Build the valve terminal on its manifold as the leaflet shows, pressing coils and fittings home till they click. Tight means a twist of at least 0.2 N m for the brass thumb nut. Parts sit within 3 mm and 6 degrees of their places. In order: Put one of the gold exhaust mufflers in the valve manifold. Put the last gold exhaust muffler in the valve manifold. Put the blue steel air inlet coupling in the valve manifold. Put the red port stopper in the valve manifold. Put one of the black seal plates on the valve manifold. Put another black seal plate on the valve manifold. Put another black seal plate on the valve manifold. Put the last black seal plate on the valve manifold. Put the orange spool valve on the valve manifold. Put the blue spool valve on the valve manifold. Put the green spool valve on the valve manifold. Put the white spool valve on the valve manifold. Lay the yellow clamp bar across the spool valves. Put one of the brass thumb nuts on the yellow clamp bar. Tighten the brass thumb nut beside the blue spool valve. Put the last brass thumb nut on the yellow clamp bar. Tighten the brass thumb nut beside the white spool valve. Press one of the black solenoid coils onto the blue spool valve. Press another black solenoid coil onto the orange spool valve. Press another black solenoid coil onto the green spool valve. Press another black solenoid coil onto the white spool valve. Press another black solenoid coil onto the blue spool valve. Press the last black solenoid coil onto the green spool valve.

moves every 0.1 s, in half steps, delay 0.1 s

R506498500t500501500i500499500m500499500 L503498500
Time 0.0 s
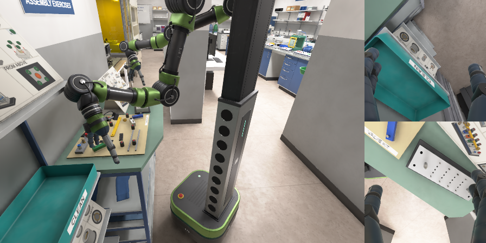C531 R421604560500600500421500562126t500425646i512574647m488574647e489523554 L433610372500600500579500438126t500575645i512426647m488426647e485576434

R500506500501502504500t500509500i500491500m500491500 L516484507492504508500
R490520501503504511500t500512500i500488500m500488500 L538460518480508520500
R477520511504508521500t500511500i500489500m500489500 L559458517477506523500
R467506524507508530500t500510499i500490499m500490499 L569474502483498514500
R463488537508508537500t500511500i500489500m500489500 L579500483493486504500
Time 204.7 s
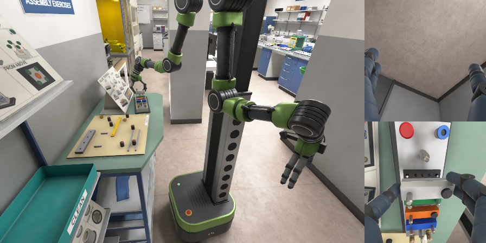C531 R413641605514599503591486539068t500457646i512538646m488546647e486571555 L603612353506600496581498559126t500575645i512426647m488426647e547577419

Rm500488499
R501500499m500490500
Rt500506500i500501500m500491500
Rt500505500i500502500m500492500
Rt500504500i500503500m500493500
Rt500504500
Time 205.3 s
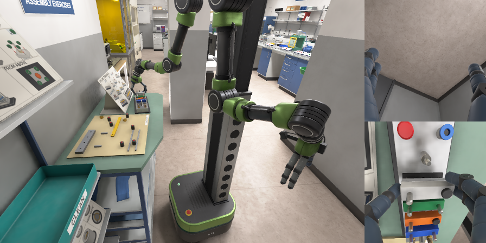C531 R413643605513599503591487539068t500457645i512538646m488546647e486572555 L603612353506600496581498559126t500575645i512426647m488426647e547577419

R501498499t500505500i500501500m500491500
Rt500507500i500499500m500489499
Rt500508499i500497500m500488499
Rt500509499
Ri500498500m500490500
Rt500507500i500501500m500491500
Rt500505500i500502500m500492500
R501500499t500503500i500503500m500493500
R500506497i500503500
R500510497t500504500i500501500m500492500
R501512499t500507499i500498500m500489499
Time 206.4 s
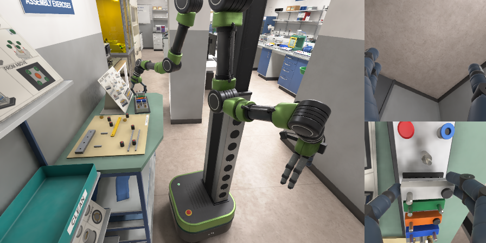C531 R413644605513599503591486539068t500457646i512539646m488547647e486572554 L603612353506600496581498559126t500575645i512426647m488426647e547577419

R500512500t500509499i500497500m500487499
R500512500i500496500
R500512500t500508500i500498500m500490500
R503514500t500506500i500501500m500491500
R503514500t500504500i500503500m500491500
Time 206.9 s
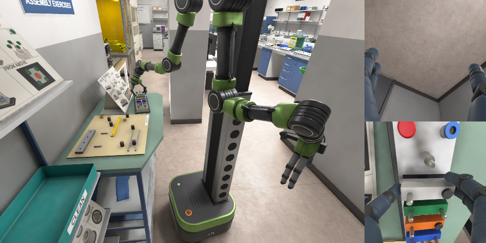C531 R412646605513599503591487539065t500459645i512536646m488547646e485571555 L603612353506600496581498559126t500575645i512426647m488426647e547577419

R503512500t500503500m500492500
Rt500503500i500503500m500493500
hold
R501502501t500504500i500500501m500491500
Rt500506500i500498500m500488500
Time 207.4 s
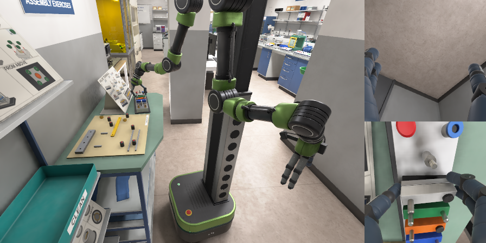C531 R413648605513599503591487539068t500458645i512539646m488547647e485571555 L603612353506600496581498559126t500575645i512426647m488426647e547577419

Rt500508500i500496500m500487500
R501496501m500487499 L501500501
R501490501t500507500i500499500m500489500
R501486501t500505500i500501500m500490500
R501484501t500504500i500502500m500492500
